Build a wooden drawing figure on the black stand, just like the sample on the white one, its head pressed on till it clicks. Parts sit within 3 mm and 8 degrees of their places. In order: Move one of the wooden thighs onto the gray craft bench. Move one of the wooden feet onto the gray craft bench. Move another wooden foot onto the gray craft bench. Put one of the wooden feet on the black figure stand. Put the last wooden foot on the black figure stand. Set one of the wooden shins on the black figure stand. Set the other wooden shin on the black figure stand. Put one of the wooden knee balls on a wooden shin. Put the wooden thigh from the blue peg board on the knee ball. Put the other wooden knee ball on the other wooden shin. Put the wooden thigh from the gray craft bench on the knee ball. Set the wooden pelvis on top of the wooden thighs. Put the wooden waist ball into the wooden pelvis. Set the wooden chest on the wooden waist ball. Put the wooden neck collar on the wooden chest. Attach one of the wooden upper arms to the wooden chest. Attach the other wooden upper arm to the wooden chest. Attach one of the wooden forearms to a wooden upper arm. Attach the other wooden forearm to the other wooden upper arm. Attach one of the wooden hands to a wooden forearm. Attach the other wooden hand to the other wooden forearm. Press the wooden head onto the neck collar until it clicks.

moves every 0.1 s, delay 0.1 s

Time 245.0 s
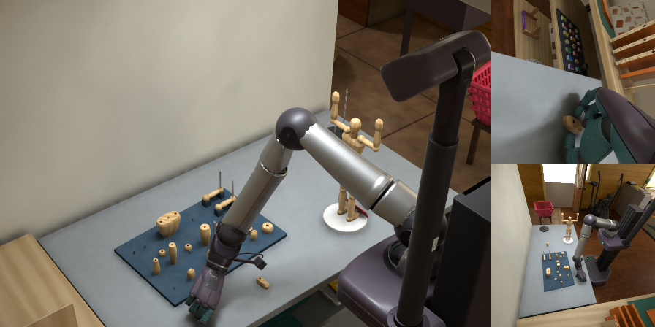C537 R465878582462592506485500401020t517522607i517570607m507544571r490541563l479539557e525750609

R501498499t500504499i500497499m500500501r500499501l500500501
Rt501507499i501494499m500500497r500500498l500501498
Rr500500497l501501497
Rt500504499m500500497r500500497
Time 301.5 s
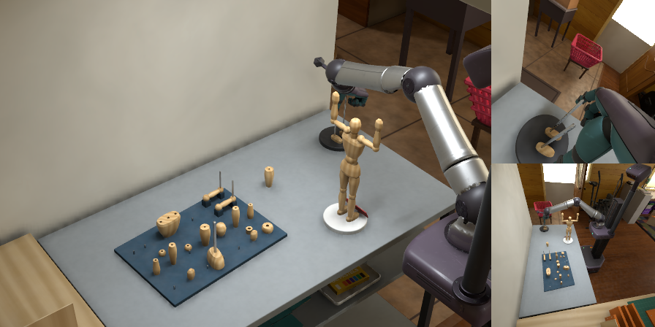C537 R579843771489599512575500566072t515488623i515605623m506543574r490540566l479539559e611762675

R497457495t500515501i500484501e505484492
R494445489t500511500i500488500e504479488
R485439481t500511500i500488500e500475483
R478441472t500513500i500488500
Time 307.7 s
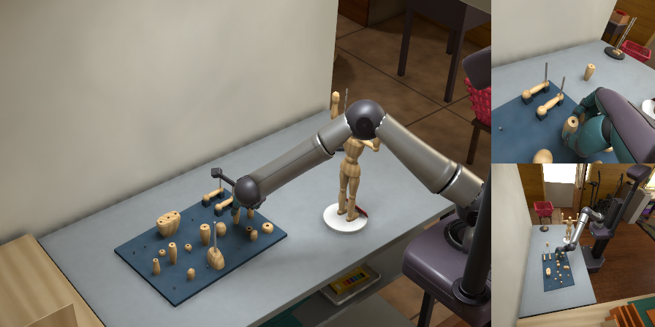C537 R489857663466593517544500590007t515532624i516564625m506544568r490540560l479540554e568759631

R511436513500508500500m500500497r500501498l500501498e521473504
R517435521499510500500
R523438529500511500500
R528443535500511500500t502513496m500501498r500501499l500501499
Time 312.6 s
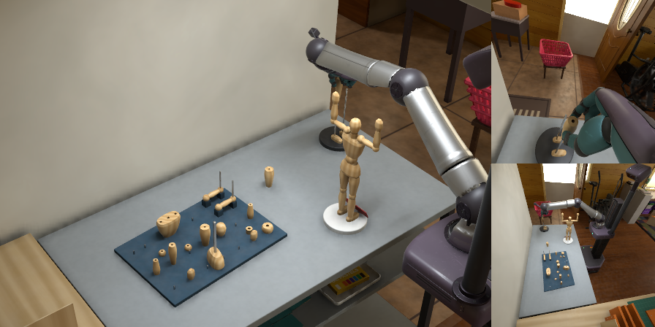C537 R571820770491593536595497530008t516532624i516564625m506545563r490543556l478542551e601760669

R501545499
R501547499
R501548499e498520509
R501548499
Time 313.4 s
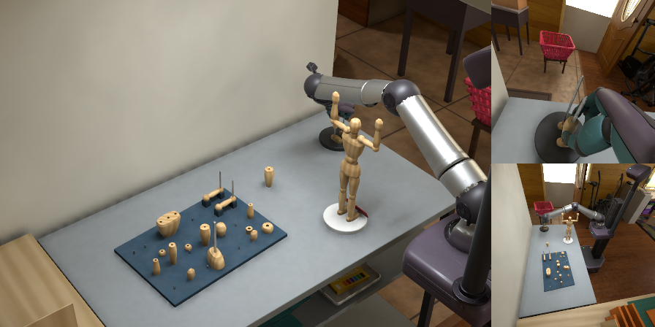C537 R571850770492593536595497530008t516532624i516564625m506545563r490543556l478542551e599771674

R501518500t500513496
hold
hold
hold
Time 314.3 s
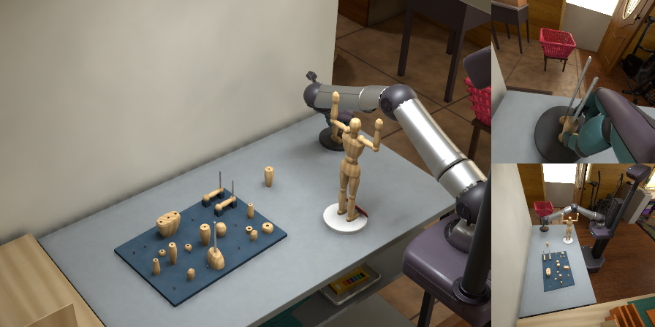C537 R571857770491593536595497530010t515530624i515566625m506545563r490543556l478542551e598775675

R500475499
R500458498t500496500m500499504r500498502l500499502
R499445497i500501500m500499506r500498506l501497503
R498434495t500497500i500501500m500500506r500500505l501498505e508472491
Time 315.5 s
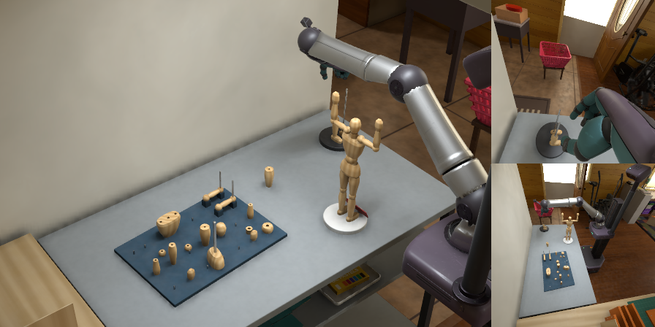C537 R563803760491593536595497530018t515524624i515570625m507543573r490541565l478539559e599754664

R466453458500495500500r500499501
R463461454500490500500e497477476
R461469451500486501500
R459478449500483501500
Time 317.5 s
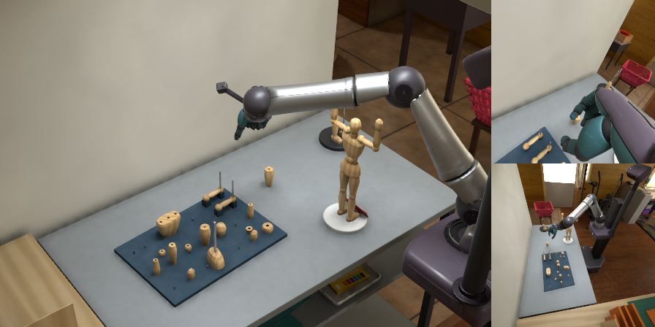C537 R490802678465593513533499594018t515524624i515570625m507543574r490540566l479539560e588737632

R461533452500482500500
R461534453499481500500
R461535454499481500500
R462536454499481501500e475524495
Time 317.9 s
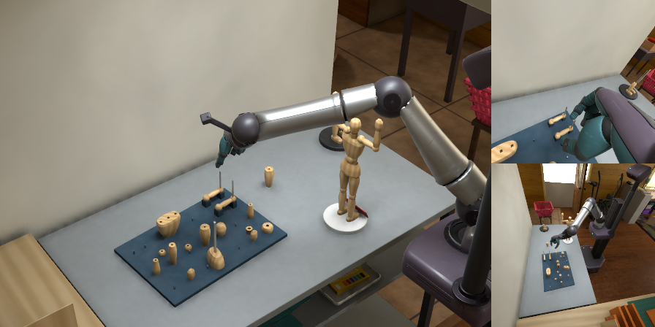C537 R476814662464593505512499599018t515524624i515570625m507543574r490540566l479539560e581742630

R462537454500482501500e474527494
R462538455500482501500
R463539456500482501500
R463540456500482501500
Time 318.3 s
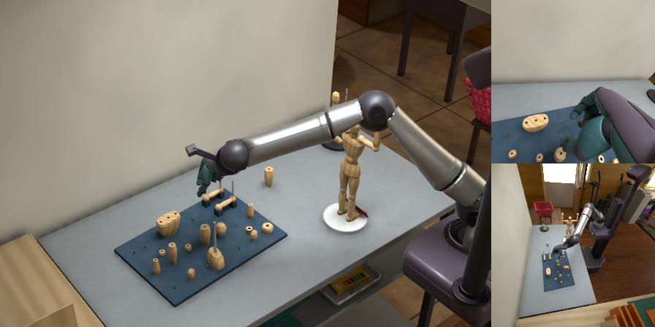C537 R463826646463593497491500600018t515524624i515570625m507543574r490540566l479539560e573750628

R464542457500482501500
R466543459500485501500
R470543464500489501500
R478538473500493501500
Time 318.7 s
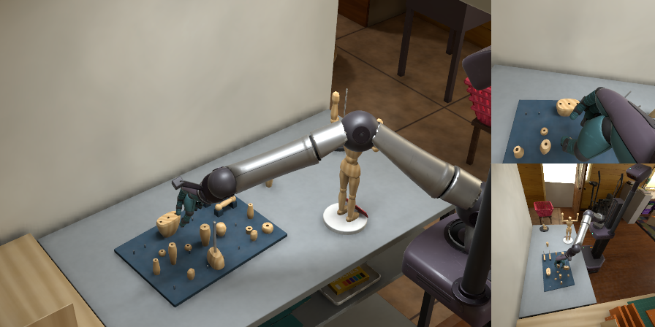C537 R451841632464593490472500596018t515524624i515570625m507543574r490540566l479539560e563762623

R487531483
R495519492
hold
R501502500
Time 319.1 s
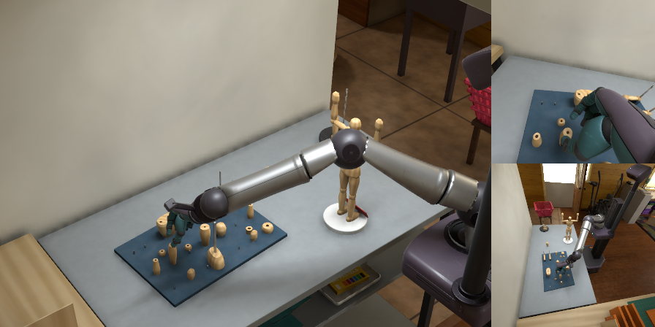C537 R446851626465593488468500595018t515524624i515570625m507543574r490540566l479539560e558772619

hold
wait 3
R502498501
hold
hold
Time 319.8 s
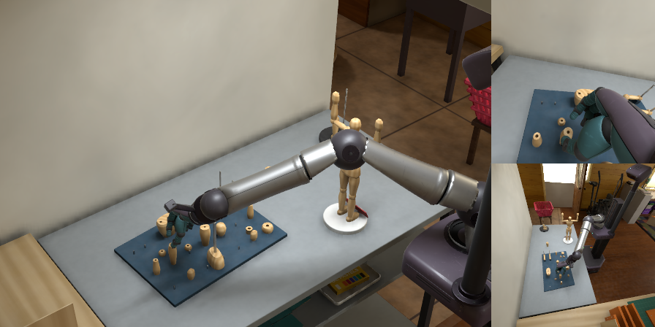C537 R446851626464593488468499595018t515524624i515570625m507543574r490540566l479539560e558772619

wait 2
R502505499499500500500e498506503
R503511498e497509504
R503518499e496512502
R502520499
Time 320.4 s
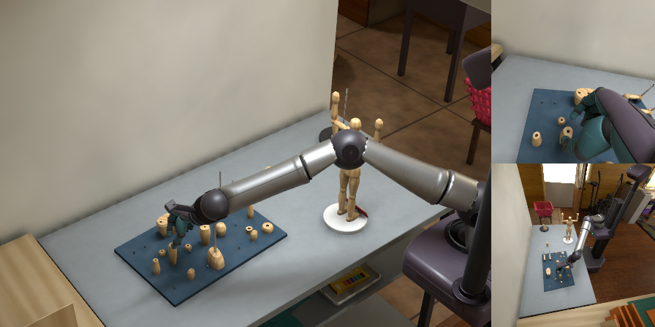C537 R446853626464593488468500595018t515524624i515570625m507543574r490540566l479539560e558773620

R502520500
R501518499
R501511500500500500500
hold
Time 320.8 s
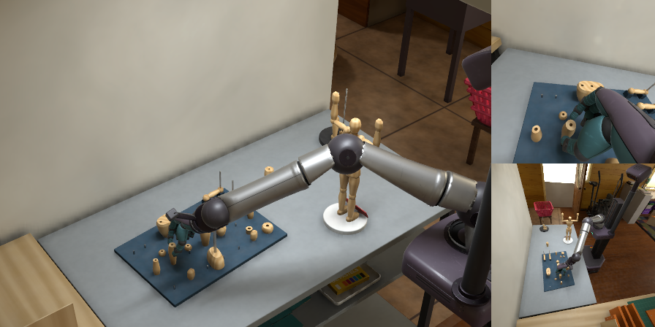C537 R446859626464593488468500595018t515524624i515570625m507543574r490540566l479539560e556776620

R502501500
hold
hold
hold
Rt500504500i499497500
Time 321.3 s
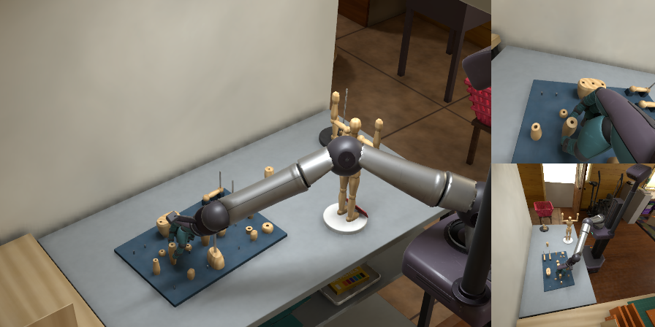C537 R446861626465593488468500595018t515524624i515570625m507543574r490540566l479539560e556777620

hold
Ri500496500
Rt500503500i500496500
Rt500503500i500496500
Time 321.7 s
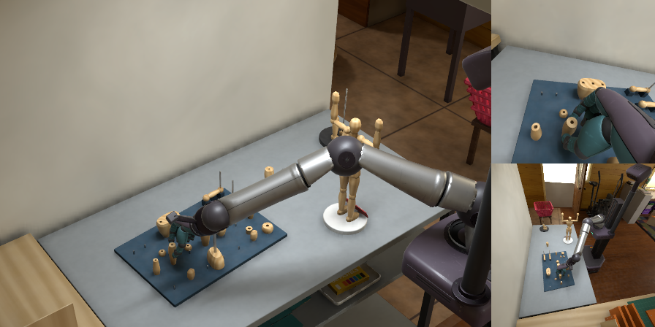C537 R446861626465593488468500595012t515528624i515566625m507543574r490540566l479539560e556777620

Ri500496500
Rt500499500i500499500
Rt500504499i501495499r500500499l500500499
Rt501510497i502490497m500500497r500500497l500500497
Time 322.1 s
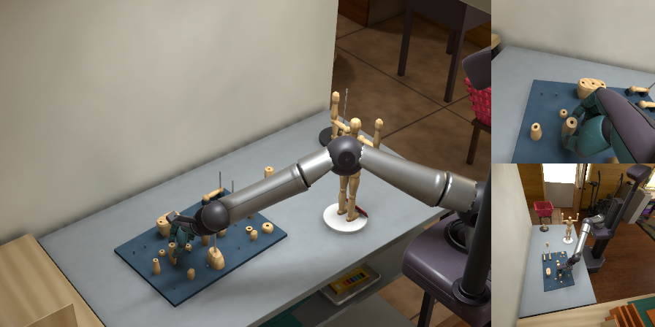C537 R446861626465593488468500595011t515528624i515564625m507543574r490540566l479539560e556777620

Rt501514496i502487496
Rm500500497r500500497l501500497
Rt501513497m500500497r500500497l501501497
R501493500m500500497
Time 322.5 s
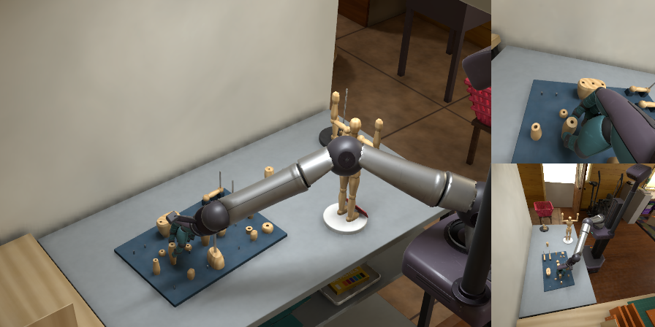C537 R446861626465593488468500595008t515530624i515563625m507544570r490540562l479539556e556777620

R501483500i502487496m500500497r500500497l500500498
R503467502m500500497l500500498
R506452505m500500497r500501497l500500498
R512441512
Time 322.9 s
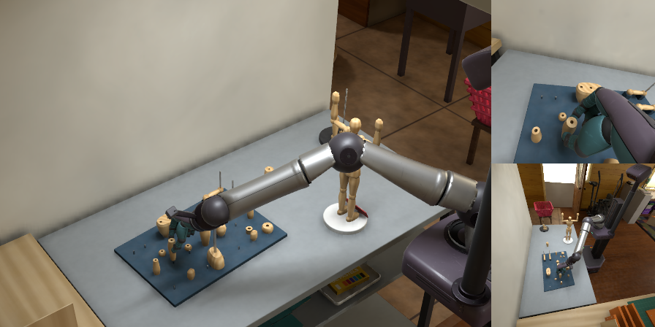C537 R446855626465593488468500595008t515530624i515563625m507544566r490540559l479540553e557775620

R518438519m500500497l500501499e522460518
R525440527e527458522
R531445534500501500500m500501498r500501499l500501499e532458525
R535450538
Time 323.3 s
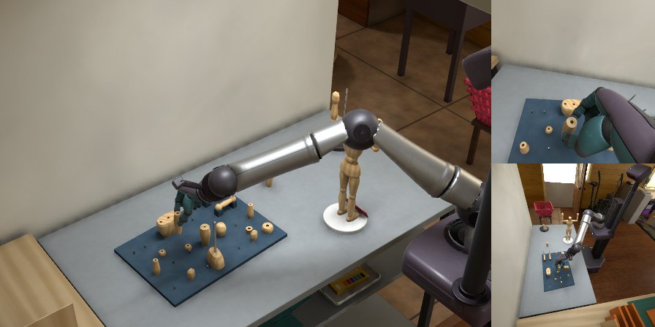C537 R452836633464593488468500595008t515530624i515563625m507544563r490541557l478541552e564761625

R538454542
R540459544r499501499l500501499
R542463547
R543467548500501499500e542472522
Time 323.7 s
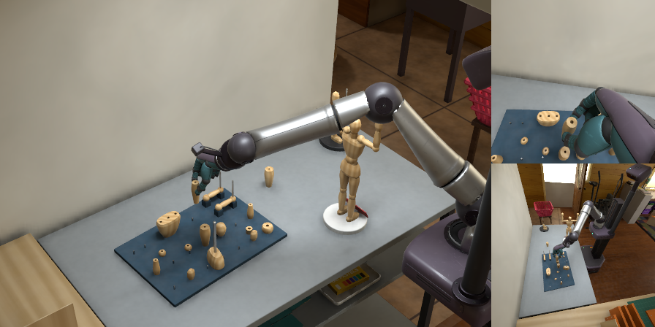C537 R464821647464593488469500595008t515530624i515563625m507545562r490542556l478542551e577747632

R544470549
R545473550
R546475551
R547476551
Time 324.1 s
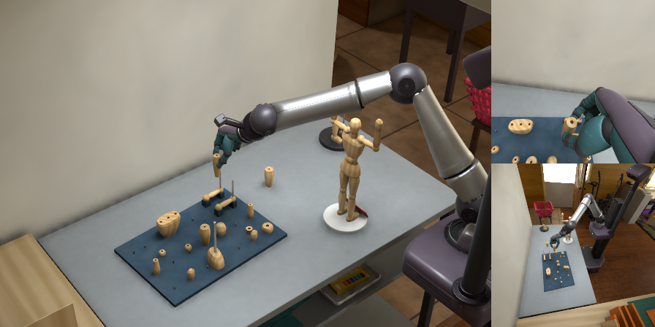C537 R479811663464593488470500595008t515530624i515563625m507545562r490542556l478542551e591738639

R547478551e541485514
R547480552500501500500e540488514
R547482553
R547483553
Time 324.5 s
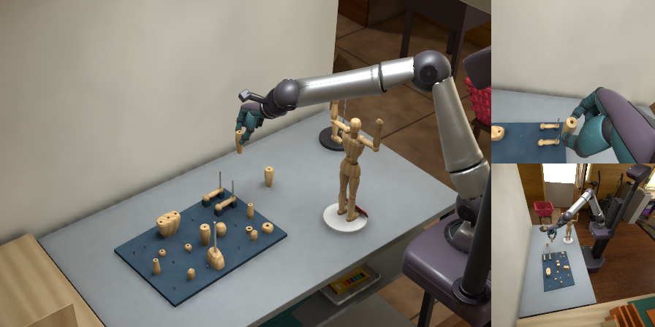C537 R494804680464593488470500595008t515530624i515563625m507545562r490542556l478542551e605732643

R547485552
R548487553
R548487553e534500515
R548488554500501500500e534502517
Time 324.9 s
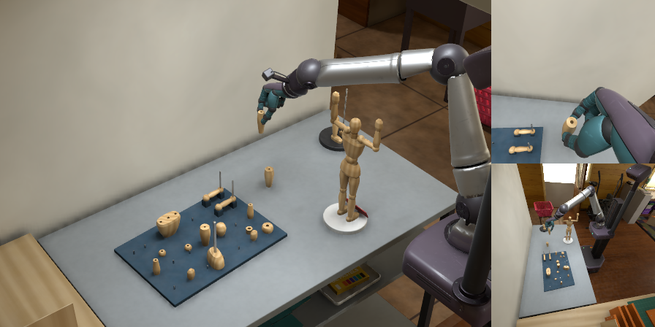C537 R509800698465593489470500596008t515530624i515563625m507545562r490542556l478542551e617730646

R548490554
R548492554
R548493554
R548494553
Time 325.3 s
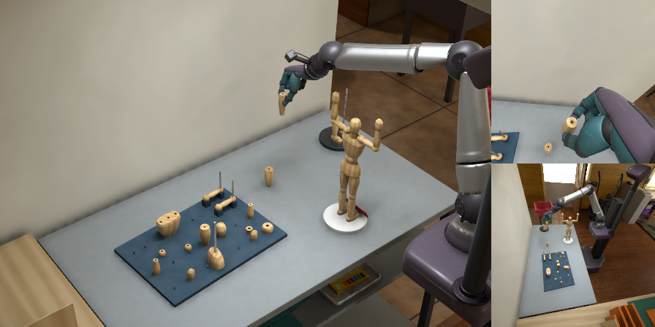C537 R525797716464593489471500596008t515530624i515563625m507545562r490542556l478542551e628730651

R548495554500501500500e528515521
R548497553e528518523
R548499554
R548500554
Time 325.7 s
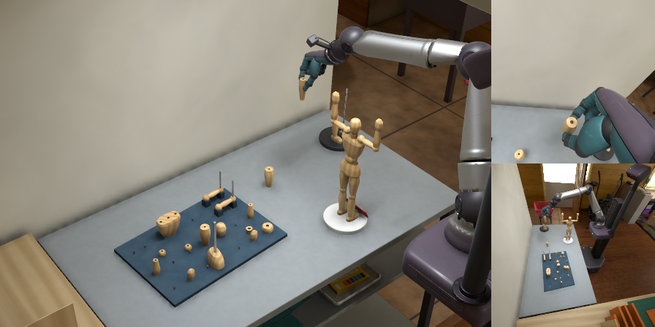C537 R541795734464593489472501596008t515530624i515563625m507545562r490542556l478542551e637735658

R548502553
R548504553500501500500
R548507553
R547510553e515532525
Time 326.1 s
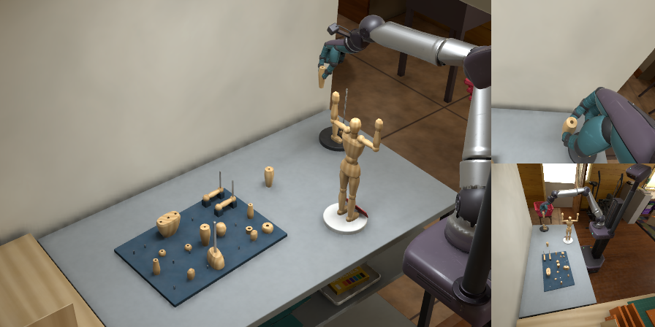C537 R557796752465593489472501596008t515530624i515563625m507545562r490542556l478542551e645742665

R547514552e513535526
R545520549e511537526
R541528545e507538524
R533533536501501500500
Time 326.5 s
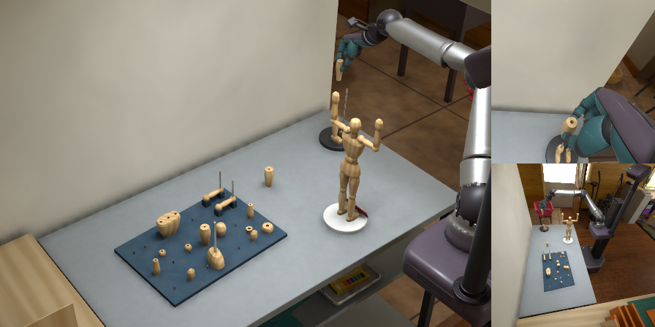C537 R572801769464593489473501596008t515530624i515563625m507545562r490542556l478542551e649753673

R521533523
R511526511t502513496i502488496r500501500
hold
R501506500500500500500
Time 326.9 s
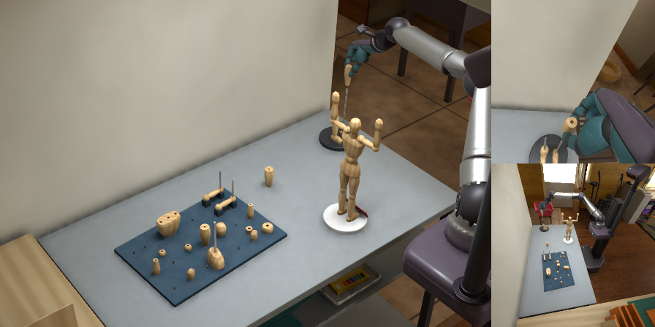C537 R579812777464593490473501596008t516530624i515563625m507545562r490543556l478542551e651762679

hold
hold
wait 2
R500499498
R499499497
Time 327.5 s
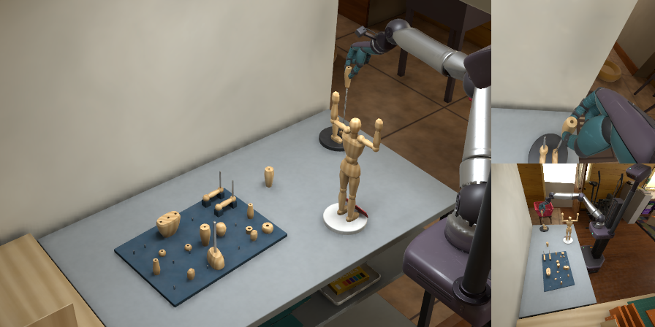C537 R579813777464593489473501596008t516530624i516563625m507545562r490543556l478542551e651763679

hold
R499499498
hold
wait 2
R500500498
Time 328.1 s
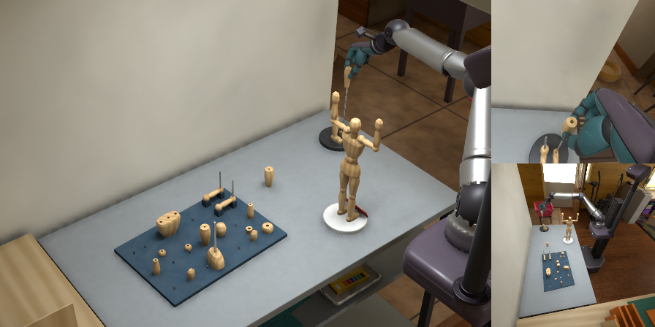C537 R579813777464593489473501596008t516530624i516563625m507545562r490543556l478542551e651762679

R501502498501500500500
R501503498
R501504498
R500505499
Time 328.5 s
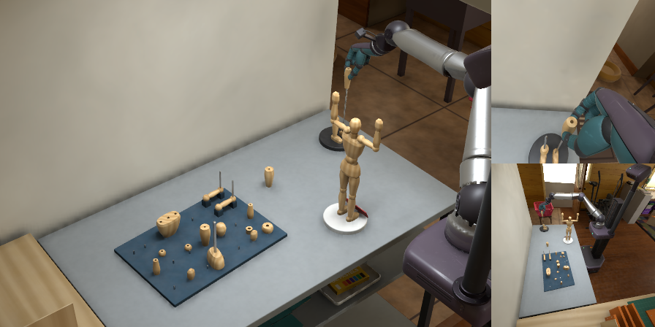C537 R579814777464593490473500596008t516530624i516563625m507545562r490543556l478542551e652762679

R500506499
R500506499
R500504499
hold
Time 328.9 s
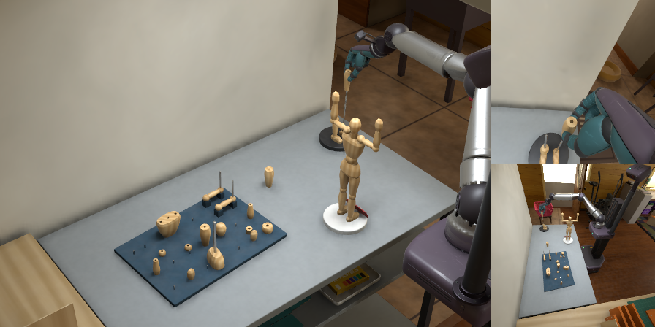C537 R579816777464593490473500596008t516530624i516563625m507545562r490543556l478542551e652763679

R501501499
hold
hold
hold
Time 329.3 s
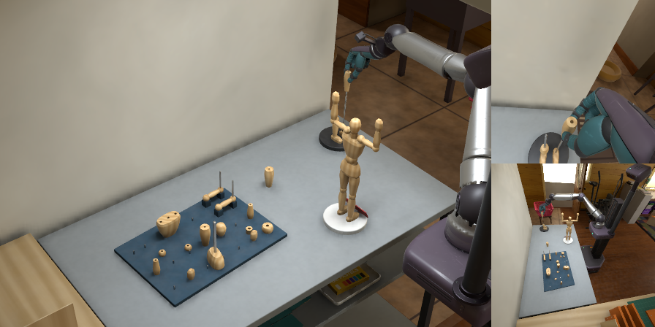C537 R579817777464593490473500596008t516530624i516563625m507545562r490543556l478542551e652763679

R500507498
R500517498
R500531499
R500540499
R500545499
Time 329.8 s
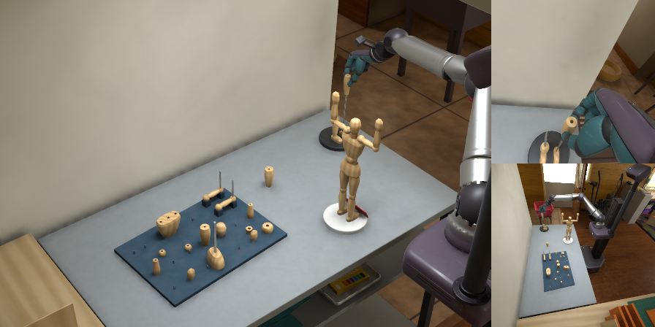C537 R579821777464593490473500596008t516530624i516563625m507545562r490543556l478542551e653764680

R500546499e504522508
R500548498
R500548499
R500547499
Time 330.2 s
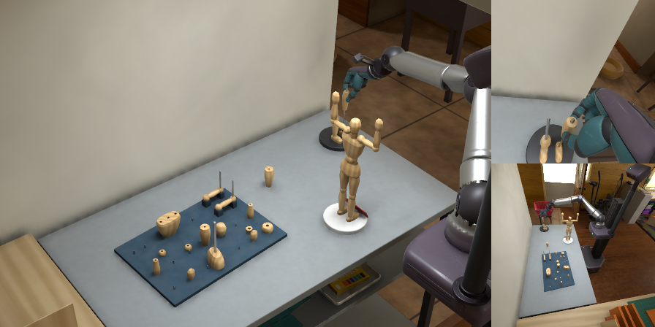C537 R579837777464593490473500596008t516530624i516563625m507545562r490543556l478542551e654771682

R500545498
R500539498
R500530498
R500518499
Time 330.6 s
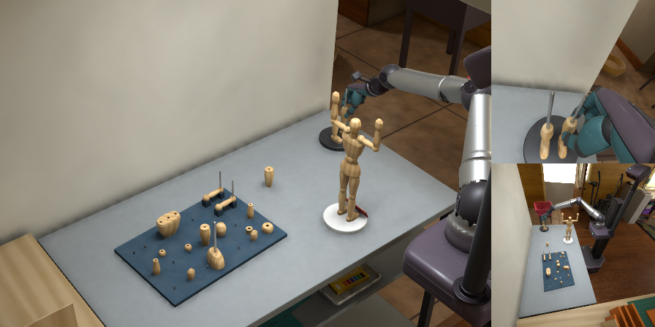C537 R579852777464593490473500596008t516531624i516563625m507545562r490543556l478542551e654778685

hold
hold
hold
R500499499t500509497i501491497
R500498499t500503499i500497499
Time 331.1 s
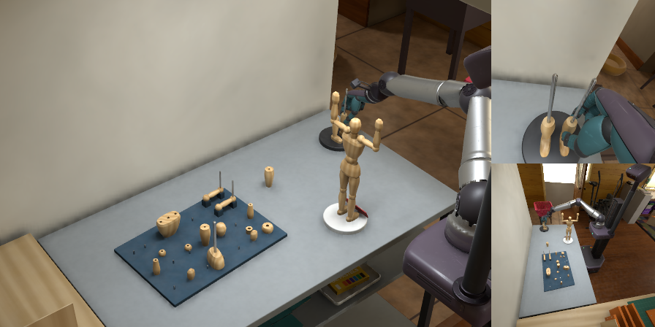C537 R579857777464593490473500596009t516530624i515563625m507545562r490543556l478542551e653780685

Rt500499500i500501500
R500497499t500497500i500503500
R502493499t500495500i500505500
R505490500t500483500i500517500m500499505r500498504l500498504
R507487501t499478500i500522500m500498507r500499503l500499503
R507486501i500517500m499499509r500498506l501498506
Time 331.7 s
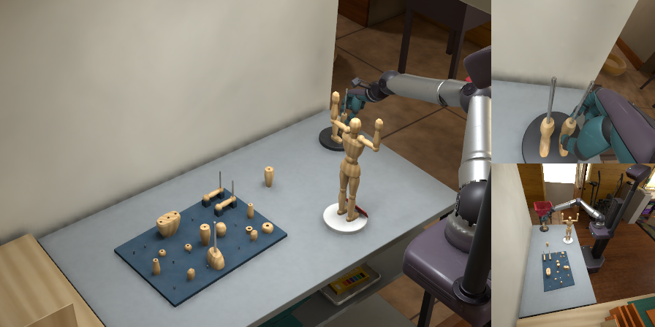C537 R580855777464593490473500596020t516523624i515571625m507544564r490542557l478541551e654779685

Rr500500504l501500503
Rt500497500m500501504r500500504l500500503
Rr500500502l500500502
R500498499r500500502
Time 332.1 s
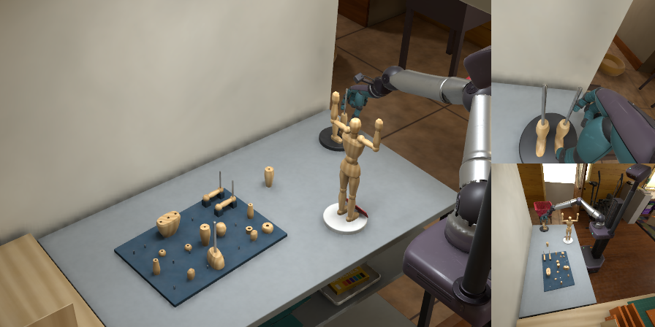C537 R581852777464593490473500596046t515505624i515588625m506543573r490541563l478540557e655778685

Rm500500501r500500502
Rl501500501
Ri500501500
Rt500496501i500506501
Rt500490501i500511500r500499500
Rt500486499i500513499
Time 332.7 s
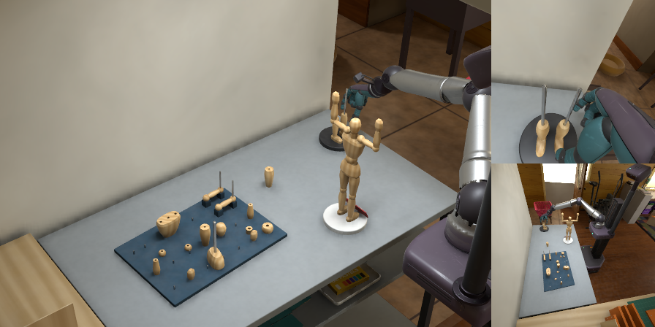C537 R581852777464593490473500596048t515504624i515591626m506544574r490541565l479540559e655778684

Rt500488498i500510498r500499501l500499501
hold
hold
hold
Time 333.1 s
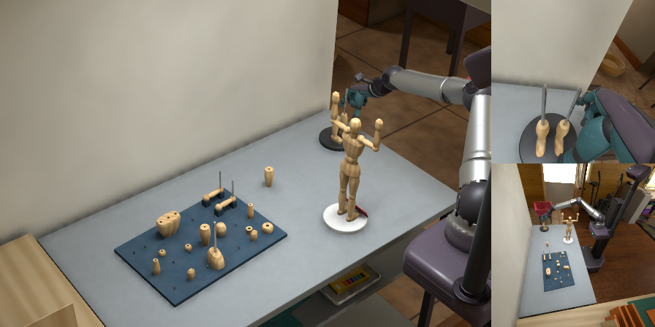C537 R581852777464593490473500596071t515488623i515604624m506544574r490540566l479539560e655778684

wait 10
R500488499t500504501i500498501
R500475498t500516501i500488501
R497456496t500516500e501480493
R494444492500499500500t500512496i500489496
R488437487t500509490i500490488
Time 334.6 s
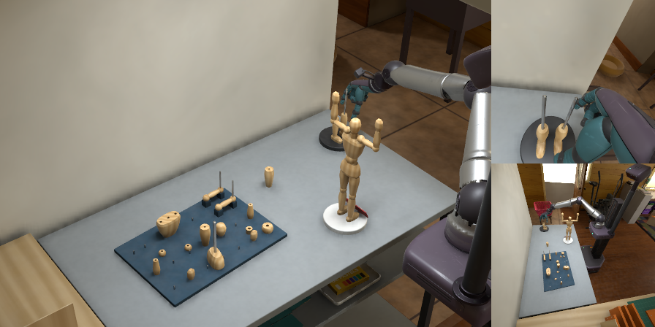C537 R581846777464593490473500596052t515501624i515593626m506544574r490540566l479539560e655774683

R482435481t501511484i501488483
R475439473500499499500t501510487i501490487
R469444467500498499500t501512492i502490494
R464451462t500504499i500501500e487464481
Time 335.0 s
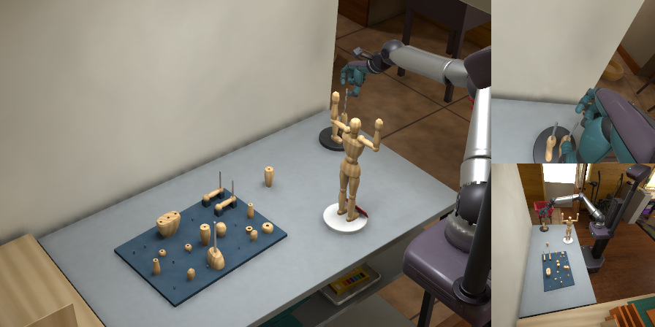C537 R576825772464593490472500596030t516515609i516577609m506544574r490540566l479539560e653762678

R460457458500498500500t500504498i501496498m500500499r500500499l500501499e486467481
R457464455t500502499i500495499m499500500l500501500e484468480
R454470452500498500500e480469479
R452475451t500501500i500497501m500500501e477472479
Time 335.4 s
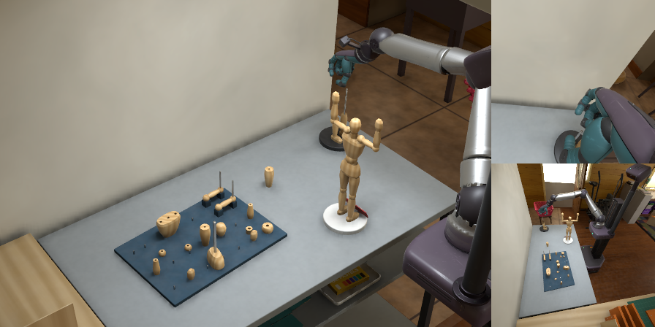C537 R563810759465593490471500596021t517522606i517572607m506544574r490540566l478539559e649750672

R451480450500498499500t500499500e475475480
R451484449t500503499i500496499m500500499r500500499l501500499e474478480
R451488449t500501500i500498499m500500499r500500501l501499500
R451492448500499500500t501504499i501496498m500500498r500500499l500500499
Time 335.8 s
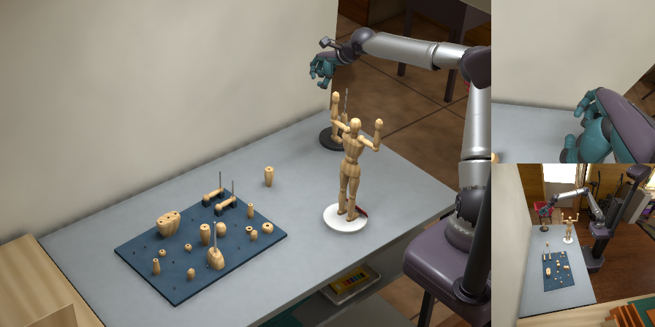C537 R547803743466593489469500595018t517523606i517568608m506544574r490540565l479540560e641741665

R450494448500498500500t501501501i500502501m500500501r500500501l500500501
R450497448
R450499448t500499501e468491485
R451502449500499499500e468494486
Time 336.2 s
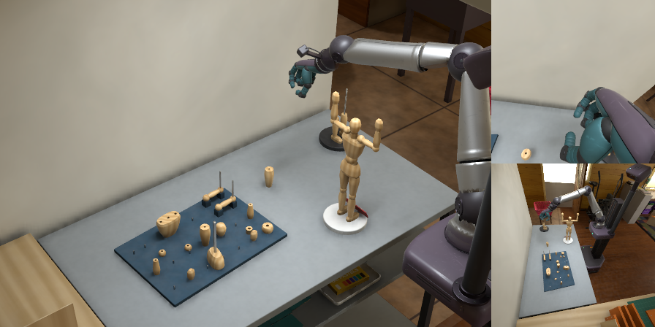C537 R530801726466593488467500595015t517526606i517568608m506543574r490540566l479539560e631735658

R451504448e467497487
R451507448500498499500l500500499
R451509449
R451510449501498500500
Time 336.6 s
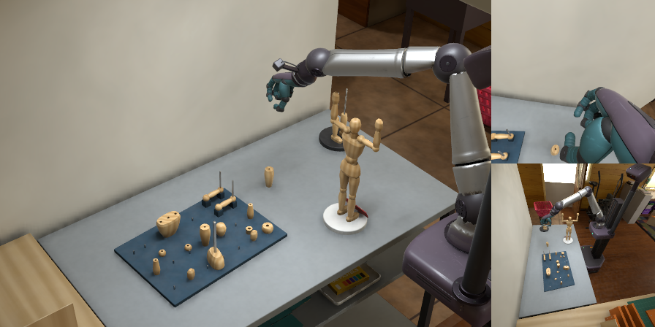C537 R513802709468594488466500594016t517525607i517569608m506543574r490540566l479539560e620734653

R451512450
R452514449e461509489
R452516450500499500500
R453518451500498500500
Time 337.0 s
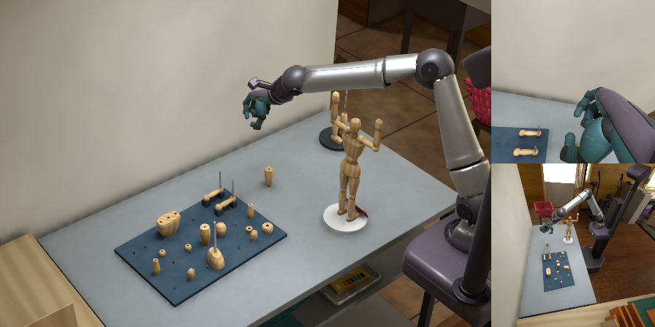C537 R496806693468594488465500594016t517525607i517569608m506543574r490540566l479539559e607735649

R453520451
R454521451
R454523451501499500500
R455526452e456528484
